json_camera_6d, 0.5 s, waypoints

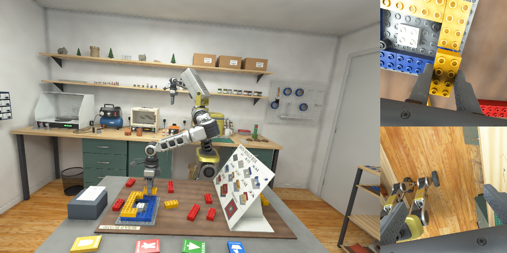R -171 -225 1660, -7 98 18, -1 -19 98, 110. L -198 310 860, -8 98 18, -4 -19 98, 30. Base. Camera 1379, 7 -98 -18
{"right": {"position": [-0.171, -0.225, 1.660], "rotation": [-0.997, -0.069, -0.028, -0.015, -0.186, 0.983], "gripper": 0.110}, "left": {"position": [-0.198, 0.310, 0.860], "rotation": [-0.996, -0.074, -0.050, -0.036, -0.186, 0.982], "gripper": 0.030}, "base": [0.000, 0.000, 0.000]}

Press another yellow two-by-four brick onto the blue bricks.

{"right": {"position": [-0.171, -0.225, 1.660], "rotation": [-0.997, -0.069, -0.028, -0.015, -0.186, 0.982], "gripper": 0.110}, "left": {"position": [-0.198, 0.329, 0.862], "rotation": [-0.996, -0.073, -0.050, -0.036, -0.186, 0.982], "gripper": 0.000}, "base": [0.000, 0.000, 0.000]}
